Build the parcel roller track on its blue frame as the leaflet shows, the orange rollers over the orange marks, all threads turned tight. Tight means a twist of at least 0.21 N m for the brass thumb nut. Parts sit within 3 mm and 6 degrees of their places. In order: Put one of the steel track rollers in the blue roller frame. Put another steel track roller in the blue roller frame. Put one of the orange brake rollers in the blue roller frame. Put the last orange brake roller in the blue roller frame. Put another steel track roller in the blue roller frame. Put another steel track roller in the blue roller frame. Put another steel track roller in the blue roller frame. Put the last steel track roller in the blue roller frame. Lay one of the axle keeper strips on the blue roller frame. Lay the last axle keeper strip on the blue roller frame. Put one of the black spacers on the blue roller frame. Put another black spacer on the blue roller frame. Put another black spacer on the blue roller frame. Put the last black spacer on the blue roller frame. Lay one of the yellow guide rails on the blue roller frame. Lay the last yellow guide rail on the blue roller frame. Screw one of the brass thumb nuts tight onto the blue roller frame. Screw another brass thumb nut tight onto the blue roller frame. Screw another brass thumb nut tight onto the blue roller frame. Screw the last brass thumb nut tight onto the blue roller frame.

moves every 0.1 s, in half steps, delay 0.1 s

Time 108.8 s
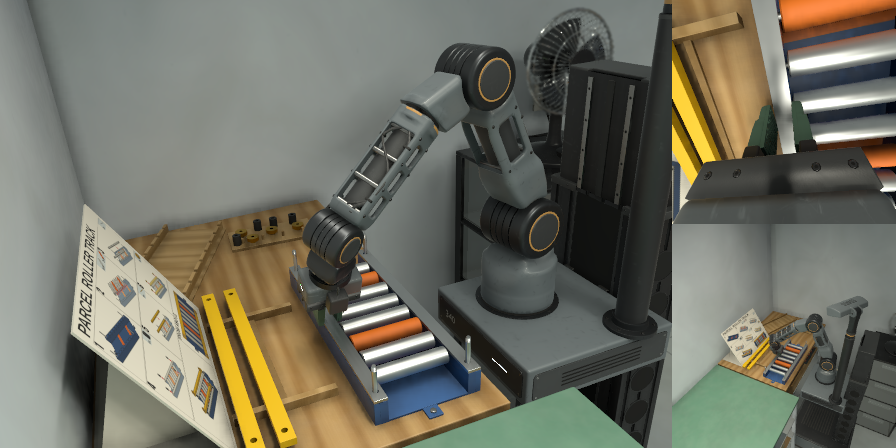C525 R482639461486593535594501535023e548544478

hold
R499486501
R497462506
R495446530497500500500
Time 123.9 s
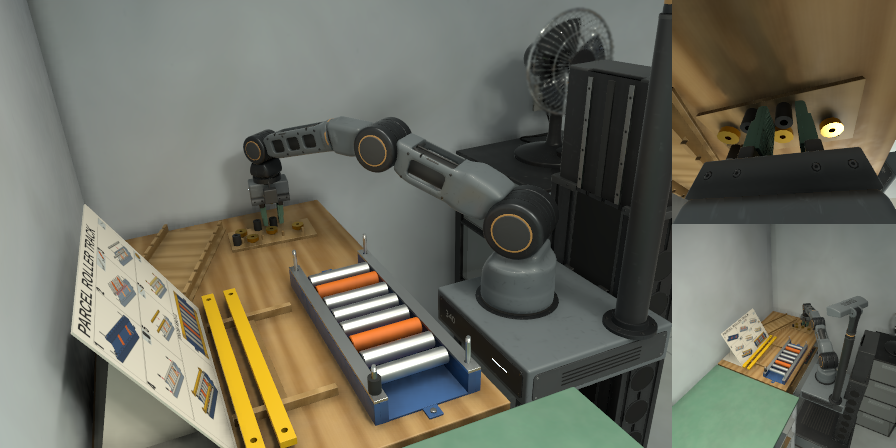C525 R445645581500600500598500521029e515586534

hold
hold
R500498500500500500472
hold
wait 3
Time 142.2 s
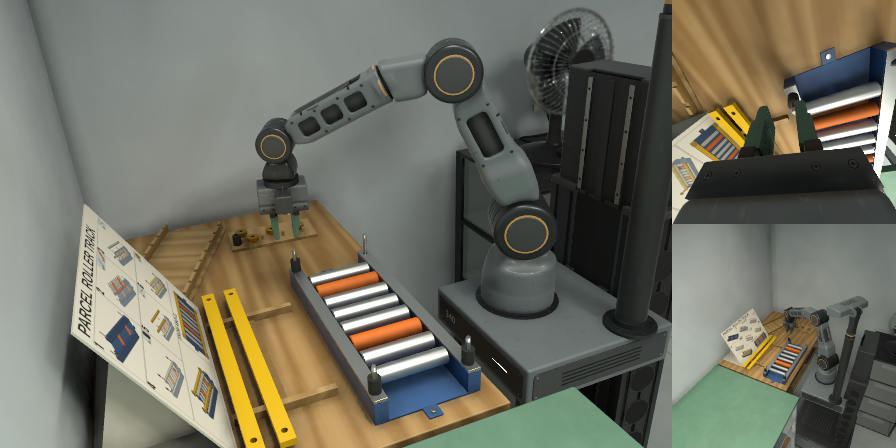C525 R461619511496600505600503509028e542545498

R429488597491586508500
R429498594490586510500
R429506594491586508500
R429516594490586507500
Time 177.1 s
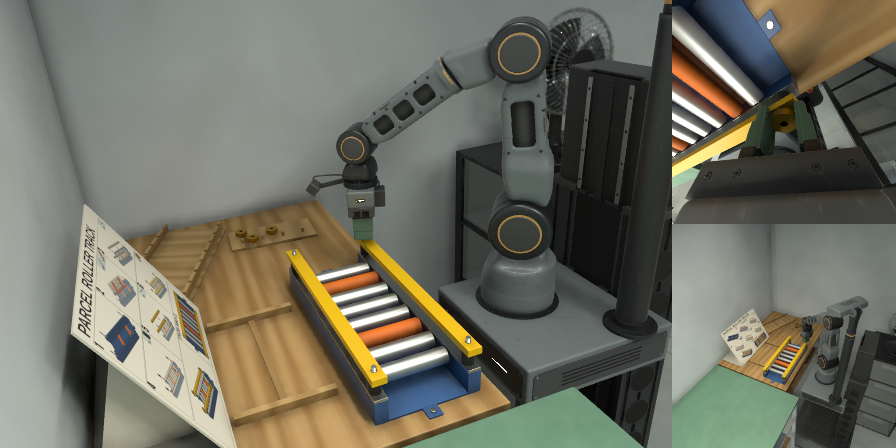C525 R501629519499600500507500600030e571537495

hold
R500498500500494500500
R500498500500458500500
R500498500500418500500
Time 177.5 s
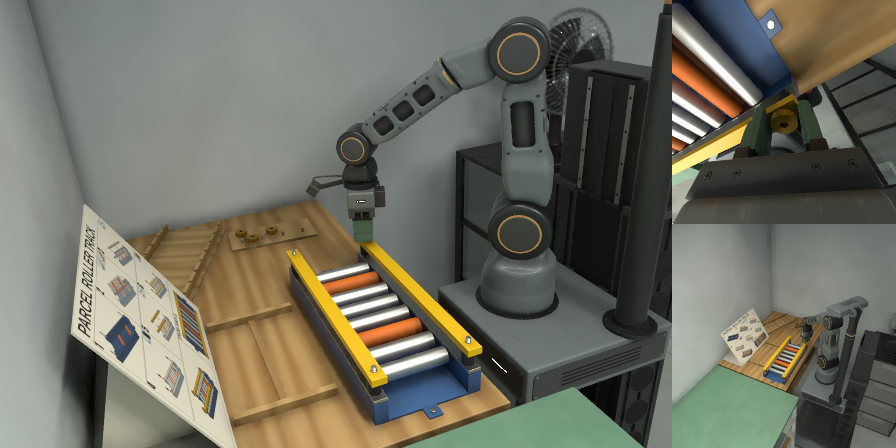C525 R501629519499600500501500600035e571537495

R501498501500400500500
R501498501499396499500
R500498500499396499500
R499498499500396500500
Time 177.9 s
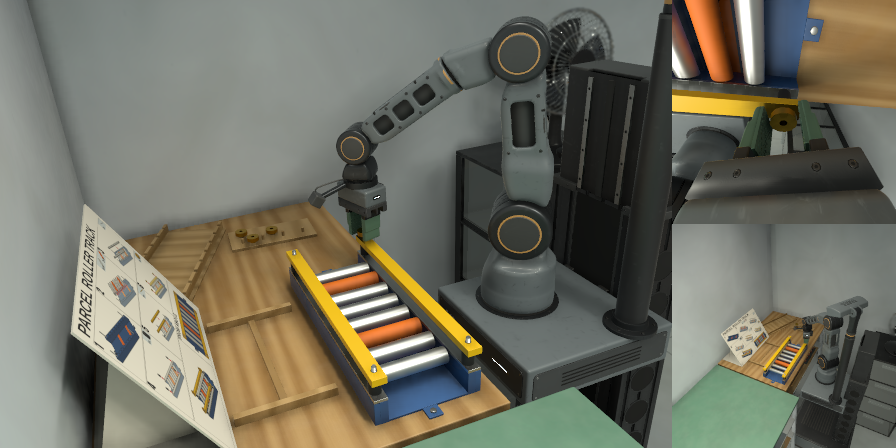C525 R502629519500600500433500574035e571537495

R500498500499396501500
R501498501499398501500
R500498500500398500500
R500500500500396500500
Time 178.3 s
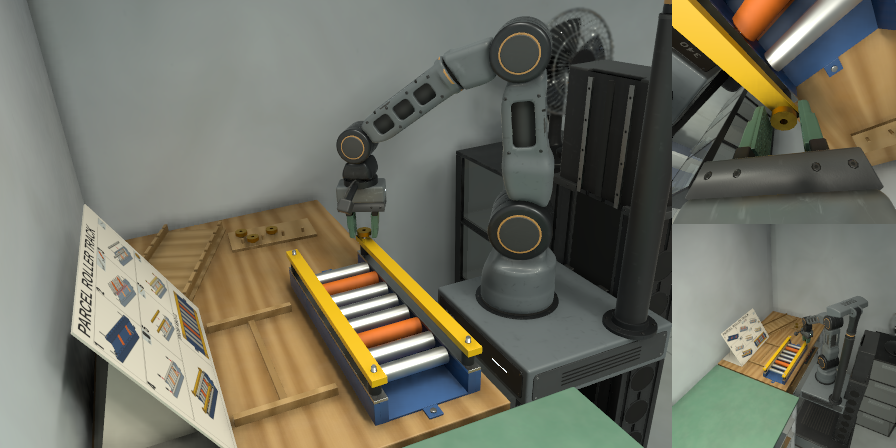C525 R502628519500600500400500506035e571537495

R500500500500396500500
R500500500500396500500
R500500500499396499500
R499500501499396499500
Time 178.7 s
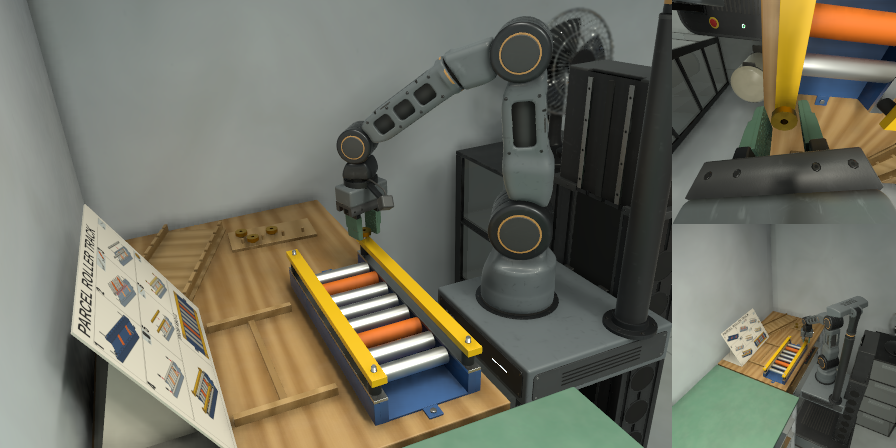C525 R502628519500600500425500433035e571537495

R499500501499398501500
R500500500499398501500
R500500500500396500500
R500500500500396500500
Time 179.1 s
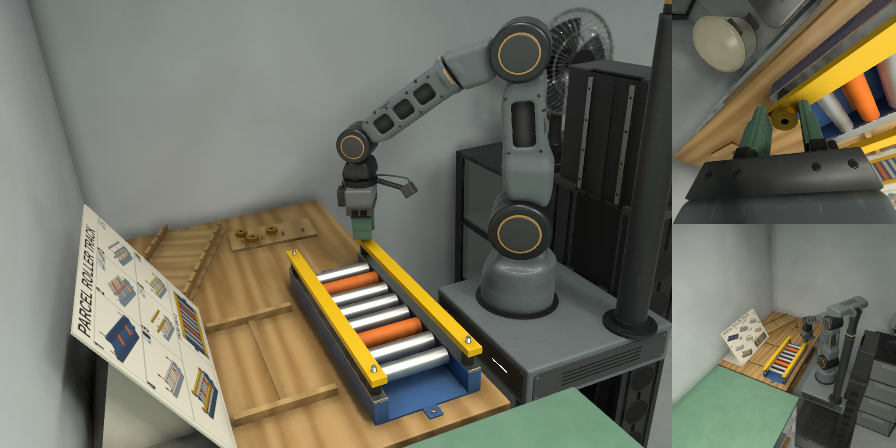C525 R502628519500600500493500400035e571537495

R500500500500396500500
R500500500500396500500
R500500500500396500500
R500500500500396500500
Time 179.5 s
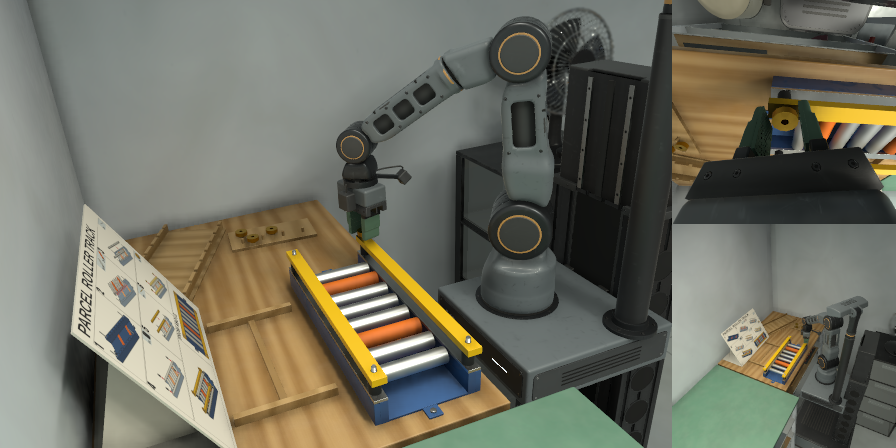C525 R502628519500600500566500425035e571537495

R500500500499396499500
R500500500499398499500
R500500500499396501500
R500500500499396501500
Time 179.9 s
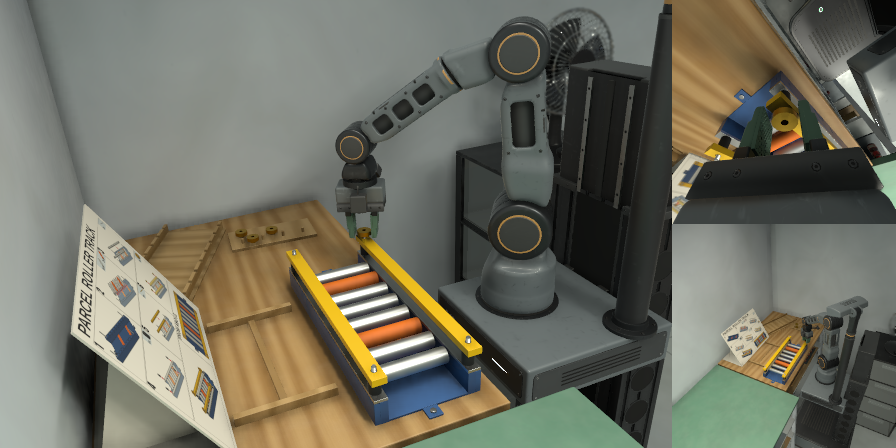C525 R501628519500600500600500493035e571537495

R500500500500396500500
R500500500500404500500
R500500500500440500500
hold
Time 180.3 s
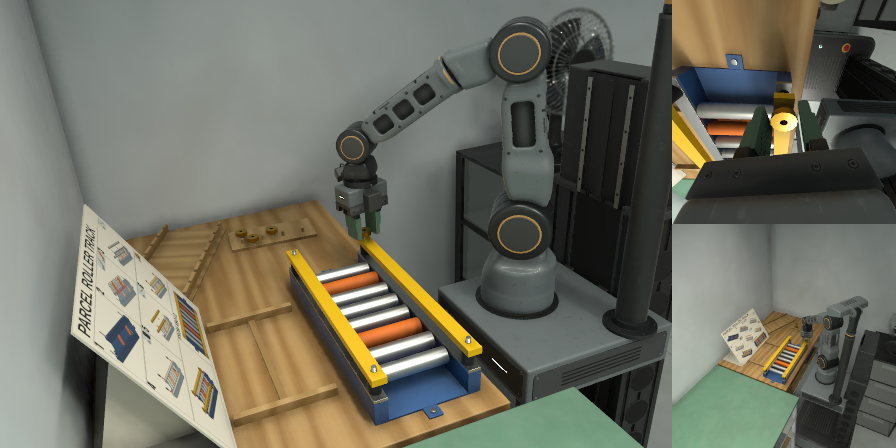C525 R502628519500600500580500561035e571537495

hold
hold
R500500500500500500465
hold
hold
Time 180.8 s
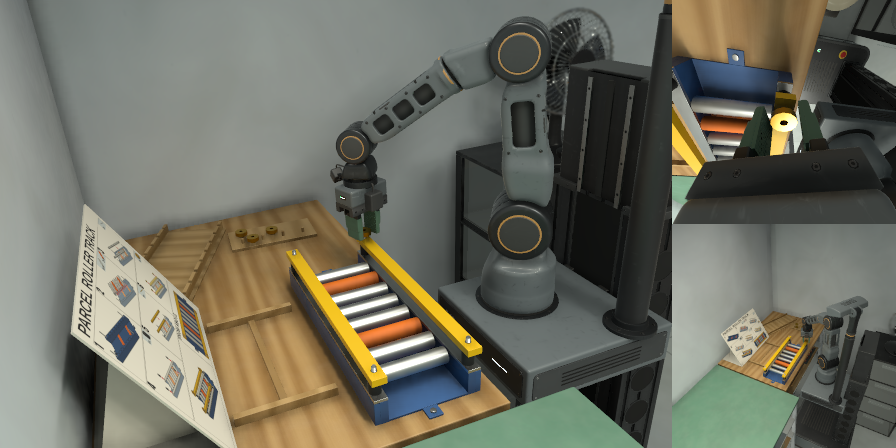C525 R502628519500600500577500564035e571537495

hold
hold
hold
R500500500500524500500
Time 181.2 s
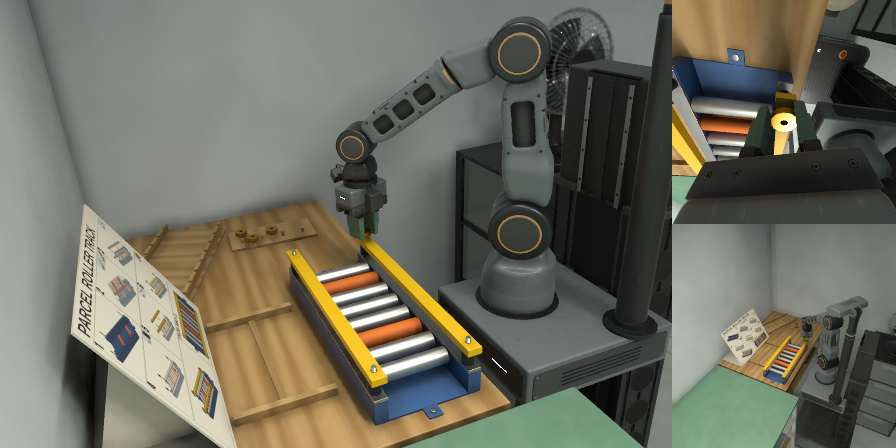C525 R501628519500600500577500564027e571537495

R500500500500566500500
R500500500500594500500
R500500500500602500500
R500500500500604500500
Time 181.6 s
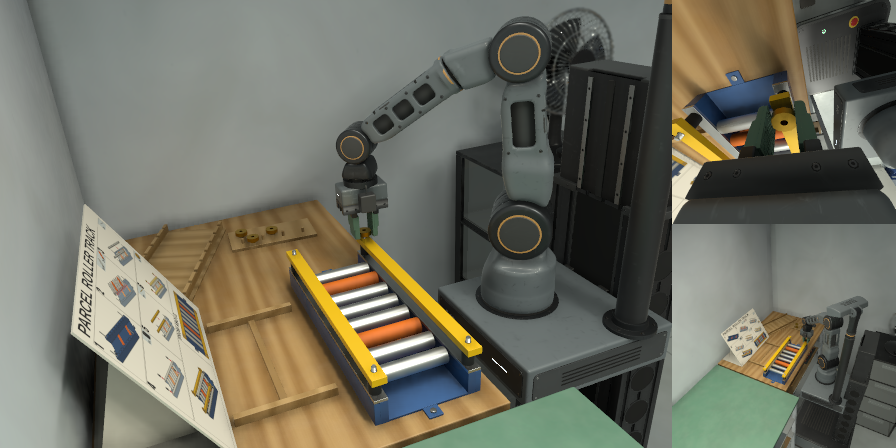C525 R502628519500600500598500517027e571537495

R500500500500604500500
R500500500501604499500
R500500500501604499500
R500500500501604499500
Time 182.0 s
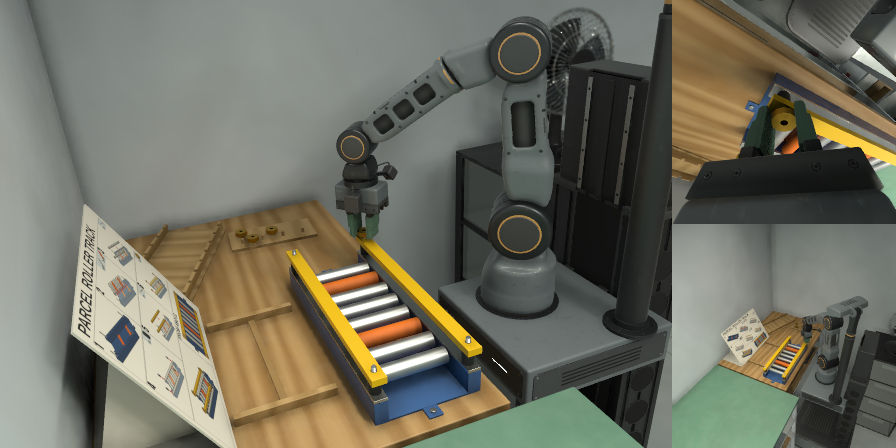C525 R502628519500600500582500443027e571537495

R500500500501604499500
R499500501501604499500
R499500501501606499500
R499500501501606499500
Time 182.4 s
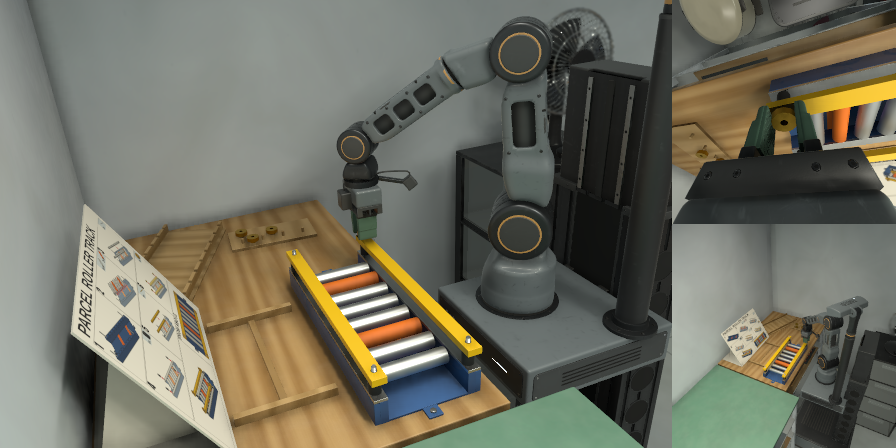C525 R502629519500600499517500402027e571537495

R499500501501604499500
R499500501501604499500
R499500501503604500500
R499500501503604500500
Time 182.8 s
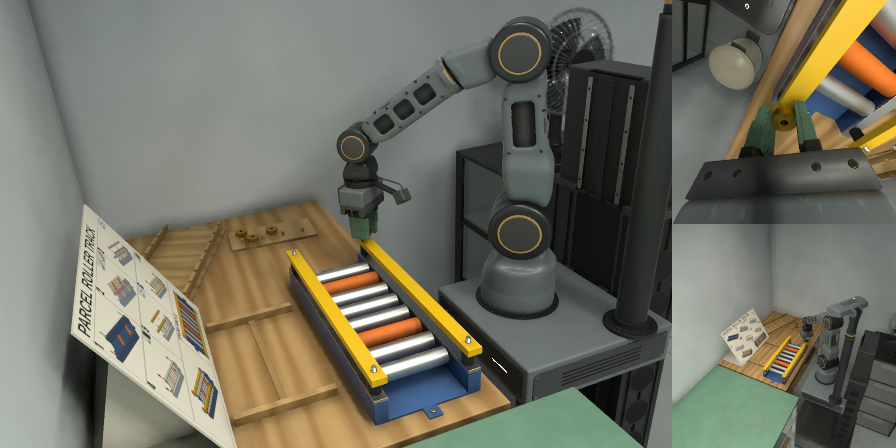C525 R502629519500600499442499418027e571537495

R499500501501604499500
R499500501501604499500
R500500503501604499500
R500500503501604499500
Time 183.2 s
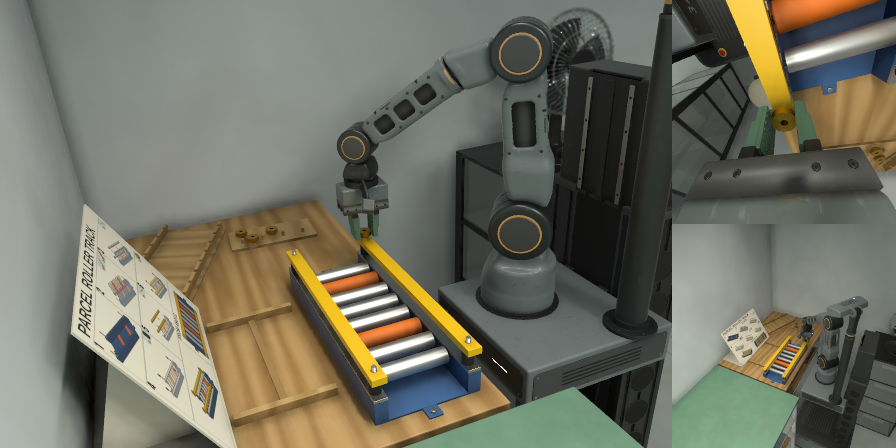C525 R502629519499600499402499483027e571537495

R500500503501604499500
R500500503501604499500
R500500503500606497500
R500500503500604497500
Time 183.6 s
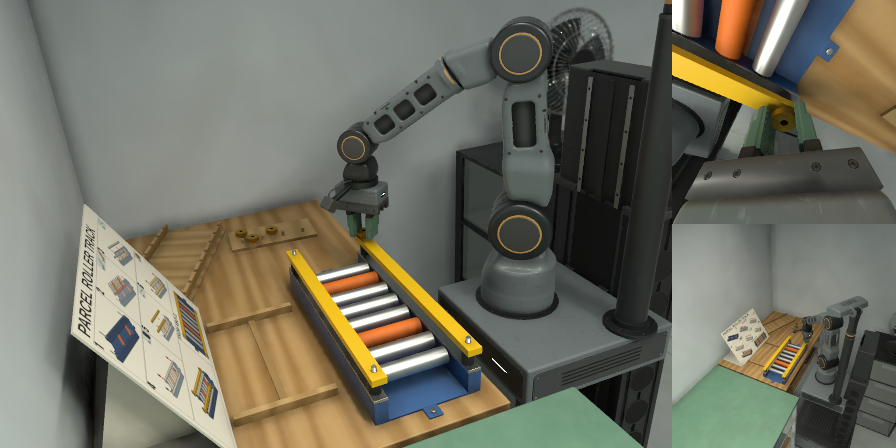C525 R501629519499600500418499558027e571537495

R500500503500604497500
R501500501500604497500
R501500501500604497500
R501500501500582497500
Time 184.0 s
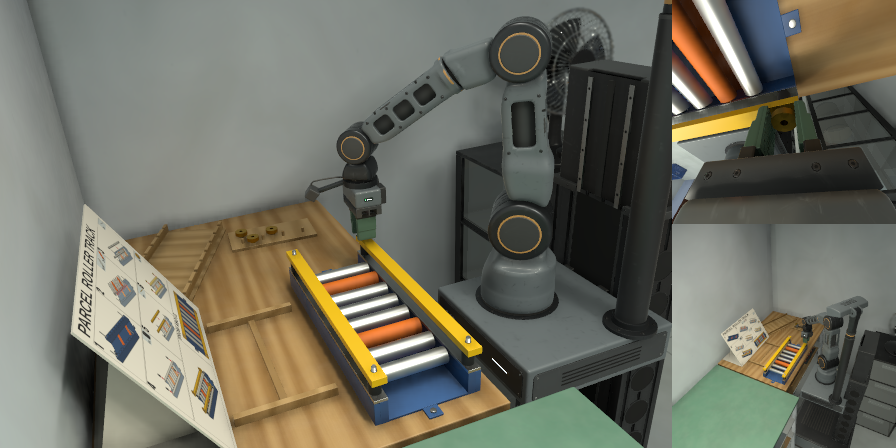C525 R501629519499600500483500599027e571537495

R501500501501540499500
hold
hold
R501498501500500500510
R501498501501500499508
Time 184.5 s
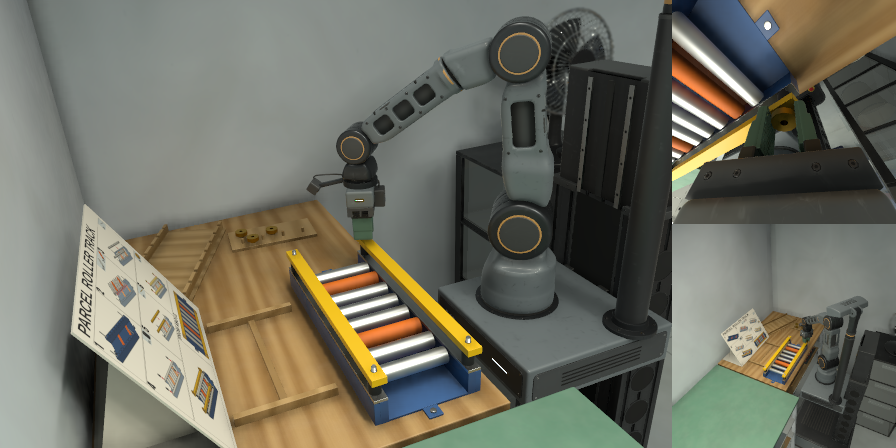C525 R501629519499600500511500599027e571537495

R501498501501498499500
hold
hold
hold
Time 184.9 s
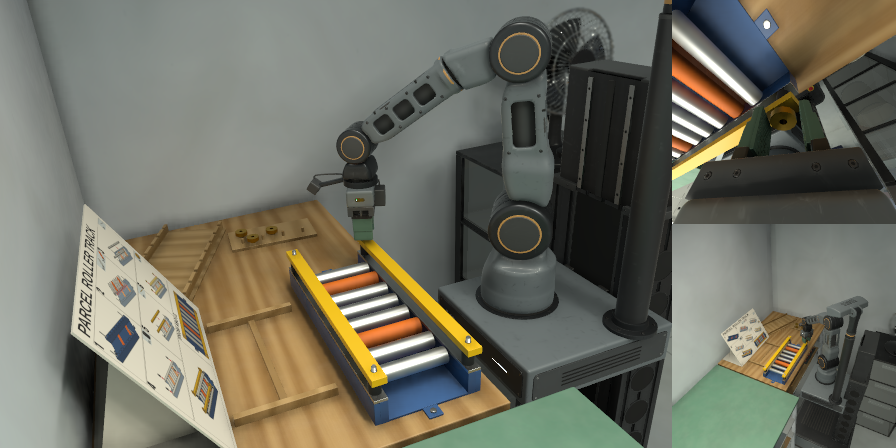C525 R502628519500600500510500599035e571537495

R500500500500492500500
R500500500500456500500
R500500500500418500500
R500500500499400499500
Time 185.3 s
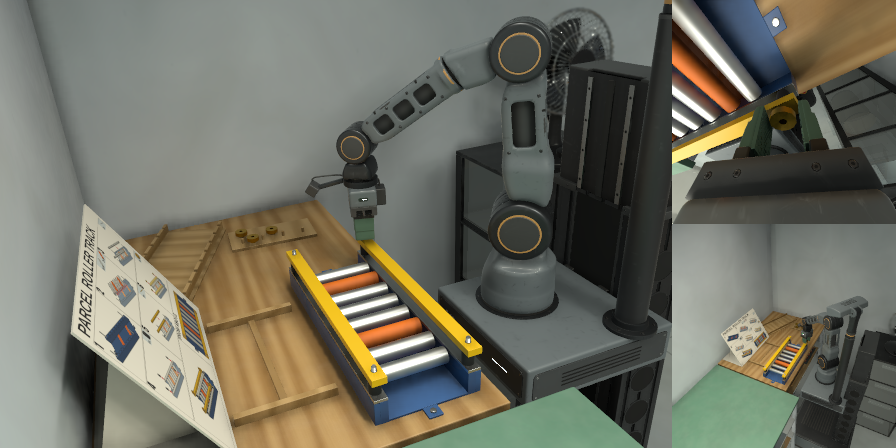C525 R502628519500600500488500599035e571537495

R500500500499396499500
R500500500499396501500
R500500500499396501500
R500500500500396500500
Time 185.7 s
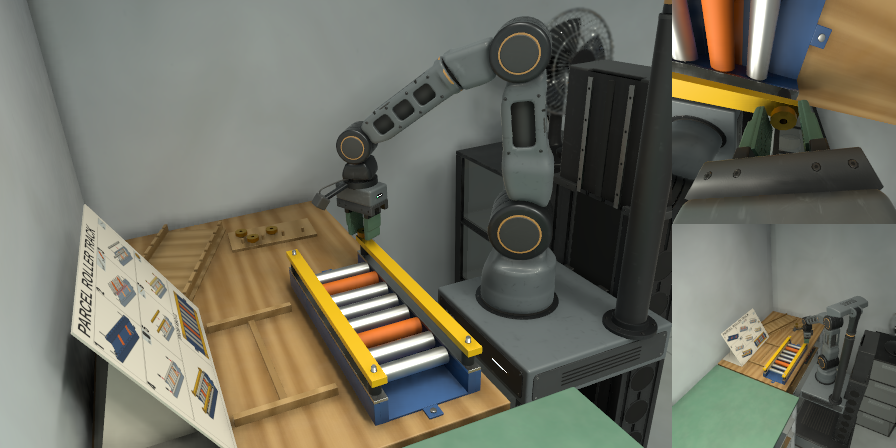C525 R502628519500600500421500562035e571537495

R500500500500396500500
R500500500499396499500
R500500500499396499500
R499500499499396501500
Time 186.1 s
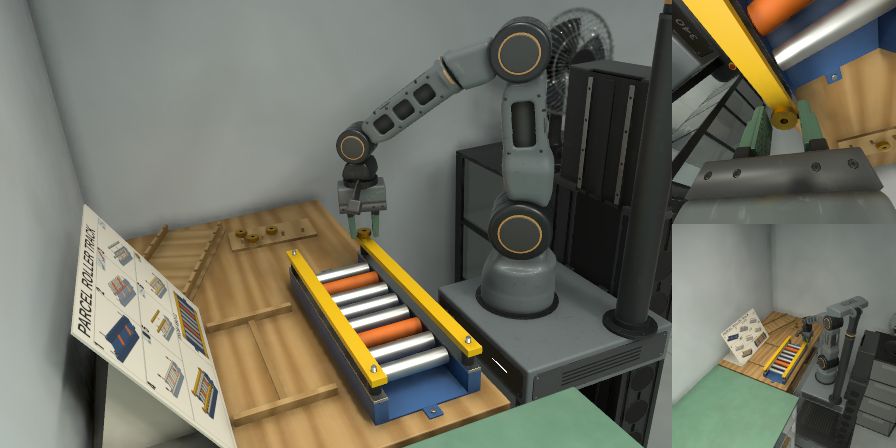C525 R502628519500600500401500488035e571537495

R500500500499396501500
R500500500500396500500
R499500501500396500500
R500500500500396500500
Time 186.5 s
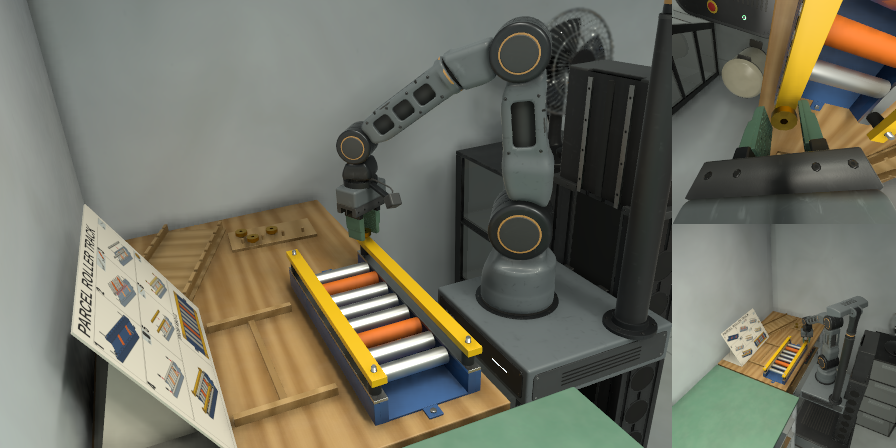C525 R502629519500600500438500421035e571537495

R500500500499396499500
R500500500499396499500
R500500500500396500500
R500500500499396501500
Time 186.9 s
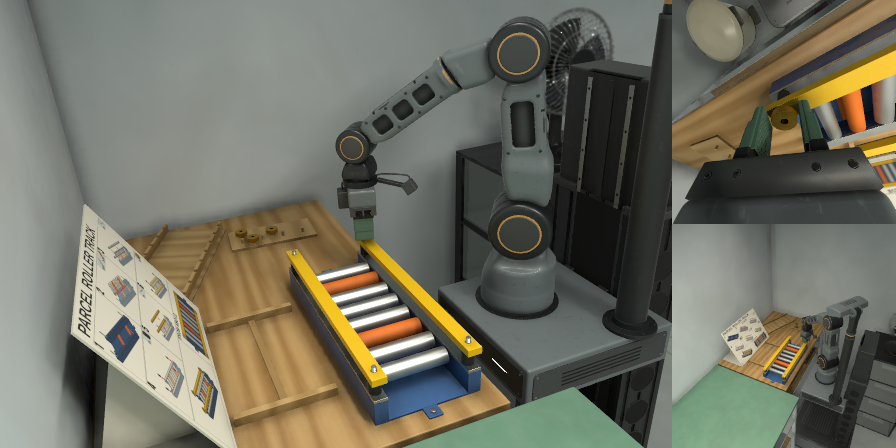C525 R501629519500600500512500401035e571537495

R500500500499396501500
R500500500500396500500
R500500500500396500500
R500500500500396500500
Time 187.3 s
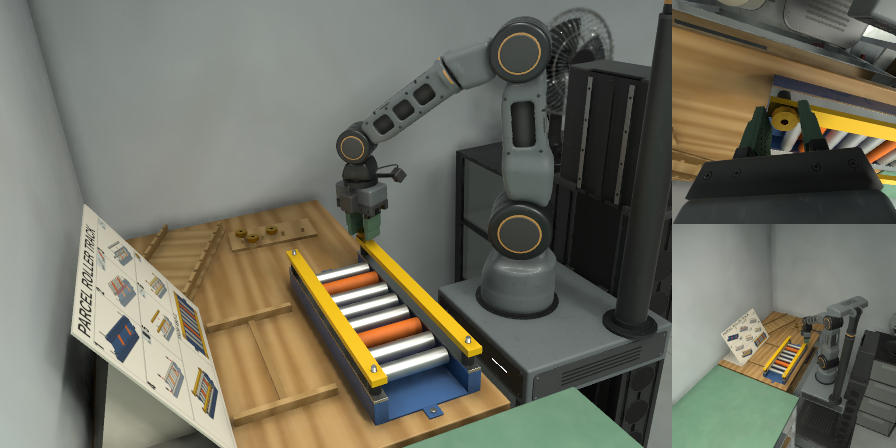C525 R502629519500600500579500438035e571537495

R500500500500398500500
R500500500500396500500
R500500500499396499500
R500500500499396499500
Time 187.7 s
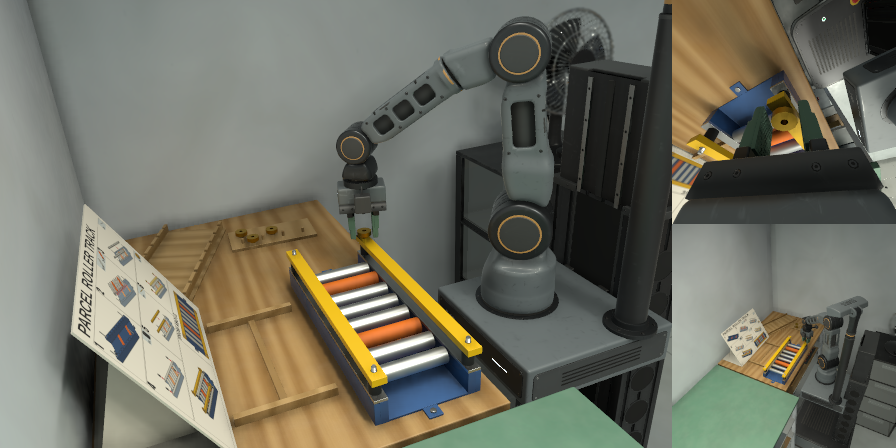C525 R502629519500600500599500512035e571537495

R500500500499404501500
R500500500499440501500
R500500500500478500500
hold
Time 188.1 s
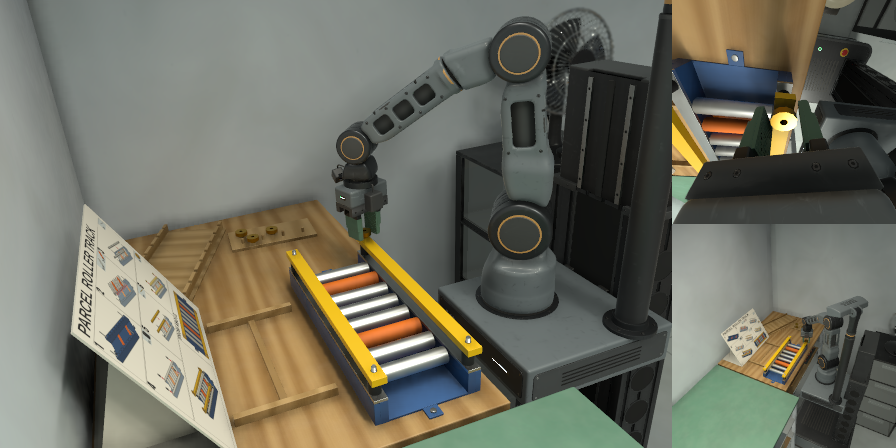C525 R502629519500600500578500563035e571537495

hold
R500500500500502500465
hold
hold
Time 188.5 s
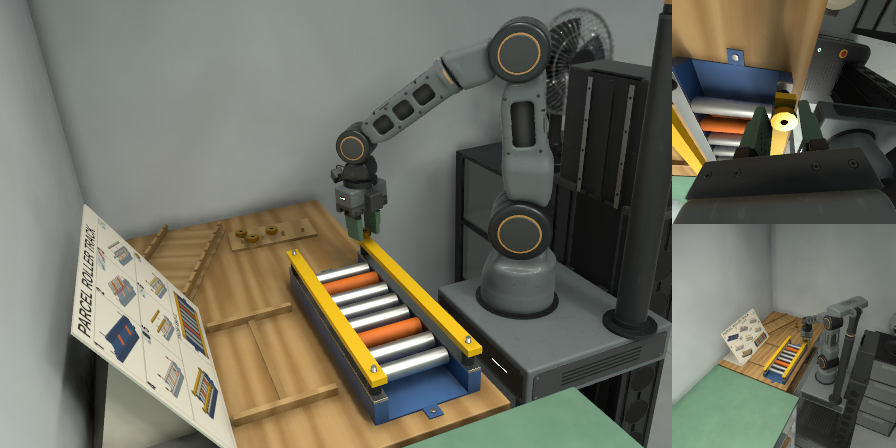C525 R502629519500600500578500563035e571537495

hold
hold
hold
hold
hold
